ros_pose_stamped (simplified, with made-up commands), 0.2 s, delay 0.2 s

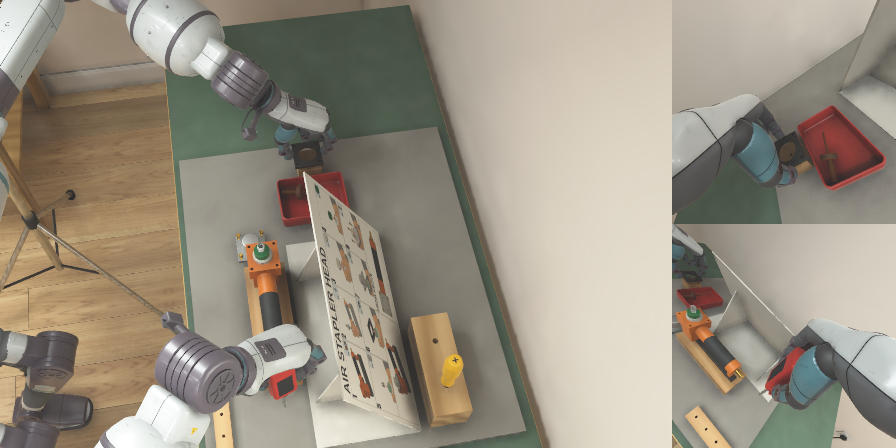R 732 -127 271, 0 1 -100, 84 54 1, 35, tips 22 28 153, 30 84 155, 6 85 154. L 738 422 90, 1 0 -100, -97 -22 -1, 34, tips 21 -20 153, 21 -95 154, 9 -54 87. Base. Camera 816 -545 1465, -1 50 -87, 100 4 2
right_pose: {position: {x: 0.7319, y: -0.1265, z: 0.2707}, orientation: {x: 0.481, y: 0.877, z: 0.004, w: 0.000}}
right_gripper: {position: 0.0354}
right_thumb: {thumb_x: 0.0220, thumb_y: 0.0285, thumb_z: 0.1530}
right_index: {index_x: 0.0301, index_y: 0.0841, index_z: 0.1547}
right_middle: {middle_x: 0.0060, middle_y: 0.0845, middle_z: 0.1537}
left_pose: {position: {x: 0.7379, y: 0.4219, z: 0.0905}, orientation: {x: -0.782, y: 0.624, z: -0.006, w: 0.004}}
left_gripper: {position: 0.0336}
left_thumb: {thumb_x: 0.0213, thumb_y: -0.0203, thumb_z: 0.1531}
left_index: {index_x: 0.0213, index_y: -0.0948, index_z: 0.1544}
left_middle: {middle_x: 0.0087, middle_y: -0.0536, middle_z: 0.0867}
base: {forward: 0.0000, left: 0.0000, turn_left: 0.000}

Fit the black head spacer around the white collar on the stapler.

right_pose: {position: {x: 0.7315, y: -0.1267, z: 0.2720}, orientation: {x: 0.481, y: 0.877, z: 0.004, w: 0.000}}
right_gripper: {position: 0.0202}
right_thumb: {thumb_x: 0.0258, thumb_y: 0.0665, thumb_z: 0.1400}
right_index: {index_x: 0.0295, index_y: 0.0602, index_z: 0.1467}
right_middle: {middle_x: 0.0065, middle_y: 0.0709, middle_z: 0.1481}
left_pose: {position: {x: 0.7112, y: 0.3722, z: 0.1447}, orientation: {x: -0.781, y: 0.624, z: -0.005, w: 0.004}}
left_gripper: {position: 0.0189}
left_thumb: {thumb_x: 0.0219, thumb_y: -0.0295, thumb_z: 0.1521}
left_index: {index_x: 0.0224, index_y: -0.0856, index_z: 0.1534}
left_middle: {middle_x: 0.0088, middle_y: -0.0536, middle_z: 0.0808}
